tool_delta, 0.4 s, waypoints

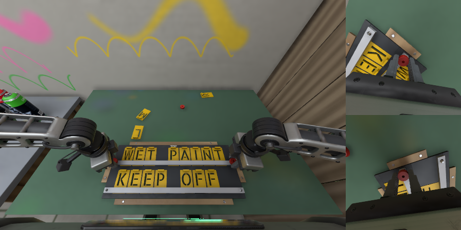R 236 456 152, 0 100 0, -11 0 -99, 25. L -230 456 151, 0 100 0, -46 0 89, 24. Base. Head 0 50. Camera 492, 0 76 65, 100 0 0

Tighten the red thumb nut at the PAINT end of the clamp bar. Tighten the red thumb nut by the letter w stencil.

R501499500500500500515 L500500500500500500513 B500500500
